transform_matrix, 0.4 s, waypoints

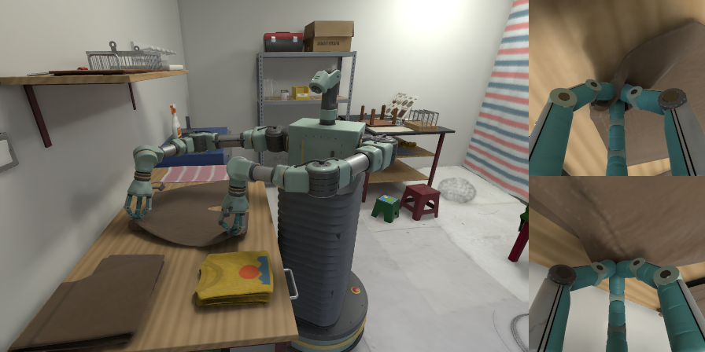R 524 -602 837, 33 -7 -94, 64 75 17, 0, tips 0 -10 144, 6 3 142, -6 4 142. L 426 -216 824, 14 -9 -99, 68 -72 16, 3, tips 0 9 143, 10 -4 142, -7 -4 142. Base. Camera 1068 259 1379, -81 -43 -39, -46 89 -1
right matrix: -0.691 0.644 0.328 0.524 0.661 0.747 -0.073 -0.602 -0.292 0.166 -0.942 0.837; gripper: 0.000; thumb: 0.000 -0.010 0.144; index: 0.006 0.003 0.142; middle: -0.006 0.004 0.142
left matrix: 0.720 0.680 0.137 0.426 0.693 -0.715 -0.090 -0.216 0.037 0.160 -0.986 0.824; gripper: 0.003; thumb: 0.000 0.009 0.143; index: 0.010 -0.004 0.142; middle: -0.007 -0.004 0.142
base: 0.000 0.000 0.000

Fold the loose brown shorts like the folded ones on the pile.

right matrix: -0.621 0.603 0.501 0.510 0.648 0.754 -0.105 -0.608 -0.441 0.259 -0.859 0.854; gripper: 0.013; thumb: 0.000 0.009 0.132; index: -0.016 -0.009 0.125; middle: 0.015 -0.009 0.125
left matrix: 0.714 0.656 0.246 0.417 0.697 -0.700 -0.158 -0.223 0.068 0.284 -0.956 0.854; gripper: 0.010; thumb: 0.000 -0.008 0.132; index: -0.014 0.007 0.125; middle: 0.014 0.008 0.125
